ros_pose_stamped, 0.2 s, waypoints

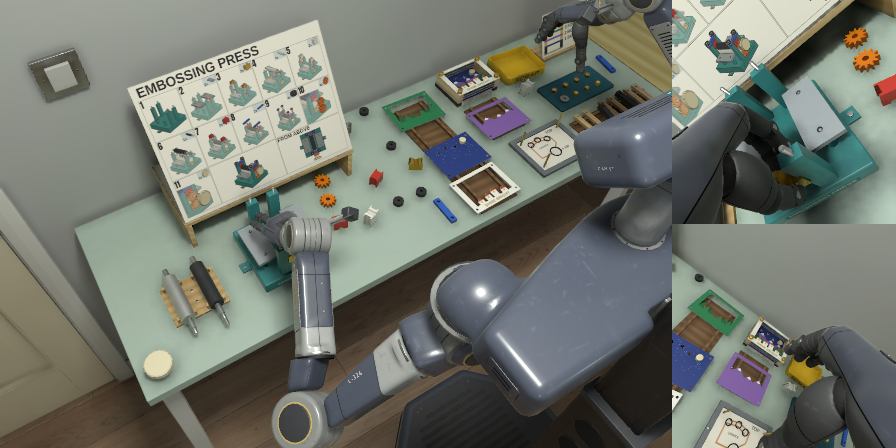R 479 -349 334, 0 0 -100, 100 0 0, 96, tips 15 -12 123, 21 106 124, 4 106 125, -13 107 122, -28 104 102. L 487 296 86, 2 -2 -100, -100 2 -2, 16, tips 15 -24 127, 22 -55 122, 4 -55 119, -18 -145 97, -38 -123 85. Base. Camera -153 575 1124, 50 -30 -81, -51 -86 0
right_pose: {position: {x: 0.4787, y: -0.3492, z: 0.3342}, orientation: {x: -0.707, y: -0.707, z: 0.000, w: 0.001}}
right_gripper: {position: 0.0960}
right_thumb: {thumb_x: 0.0149, thumb_y: -0.0120, thumb_z: 0.1231}
right_index: {index_x: 0.0211, index_y: 0.1056, index_z: 0.1242}
right_middle: {middle_x: 0.0039, middle_y: 0.1063, middle_z: 0.1253}
right_ring: {ring_x: -0.0125, ring_y: 0.1067, ring_z: 0.1216}
right_little: {little_x: -0.0281, little_y: 0.1043, little_z: 0.1022}
left_pose: {position: {x: 0.4870, y: 0.2964, z: 0.0862}, orientation: {x: -0.700, y: 0.714, z: -0.014, w: 0.003}}
left_gripper: {position: 0.0165}
left_thumb: {thumb_x: 0.0155, thumb_y: -0.0236, thumb_z: 0.1267}
left_index: {index_x: 0.0224, index_y: -0.0553, index_z: 0.1224}
left_middle: {middle_x: 0.0043, middle_y: -0.0548, middle_z: 0.1194}
left_ring: {ring_x: -0.0175, ring_y: -0.1449, ring_z: 0.0974}
left_little: {little_x: -0.0382, little_y: -0.1234, little_z: 0.0848}
base: {forward: 0.0000, left: 0.0000, turn_left: 0.000}

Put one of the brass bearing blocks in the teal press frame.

right_pose: {position: {x: 0.4791, y: -0.3489, z: 0.3341}, orientation: {x: -0.707, y: -0.707, z: 0.000, w: 0.001}}
left_pose: {position: {x: 0.4868, y: 0.2958, z: 0.0667}, orientation: {x: -0.700, y: 0.714, z: -0.019, w: 0.015}}
left_gripper: {position: 0.0015}
left_thumb: {thumb_x: 0.0153, thumb_y: -0.0331, thumb_z: 0.1252}
left_index: {index_x: 0.0212, index_y: -0.0514, index_z: 0.1210}
left_middle: {middle_x: 0.0047, middle_y: -0.0501, middle_z: 0.1170}
left_ring: {ring_x: -0.0174, ring_y: -0.1449, ring_z: 0.0974}
left_little: {little_x: -0.0384, little_y: -0.1228, little_z: 0.0856}
base: {forward: 0.0001, left: 0.0003, turn_left: 0.000}
